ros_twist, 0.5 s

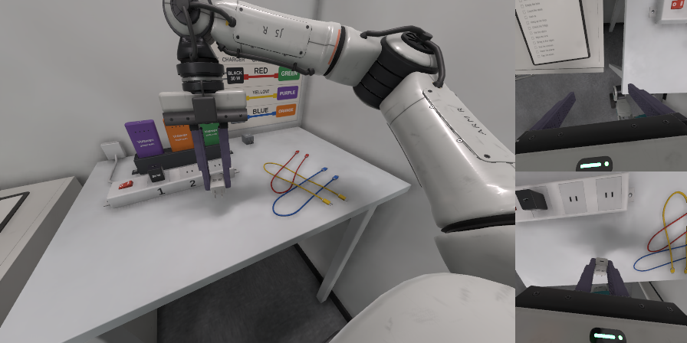R 422 -125 81, -15 6 -99, -35 -94 0, 27. L 401 280 136, 0 0 -100, 0 -100 0, 128. Base. Head -32 34. Camera 145 -47 292, 70 -44 -56, -53 -85 0

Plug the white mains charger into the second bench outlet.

right_twist: {linear: {x: 0.069, y: 0.024, z: 0.073}, angular: {x: -0.30, y: -0.96, z: 0.19}}
right_gripper: {position: 0.000}
left_twist: {linear: {x: 0.000, y: 0.000, z: 0.000}, angular: {x: 0.00, y: 0.00, z: 0.00}}
left_gripper: {position: 0.128}
cmd_vel: {linear: {x: 0.000, y: 0.000}, angular: {z: 0.000}}
head: {pan: 0.00, tilt: 0.00}
